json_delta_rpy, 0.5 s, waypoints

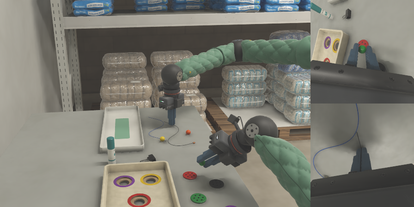R 644 -520 839, 0 0 -100, -87 -50 0, 0. L 676 -100 877, 51 -57 -64, -75 6 -65, 19. Camera 1042 716 1370, -24 -91 -33, -97 26 -2

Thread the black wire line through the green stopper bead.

{"right": {"position": {"x": 54.5, "y": 27.4, "z": 53.9}, "rotation": {"roll": -0.1, "pitch": -0.3, "yaw": 19.5}, "grip": 0.03}, "left": {"position": {"x": -0.3, "y": 0.4, "z": 0.3}, "grip": 0.00}}
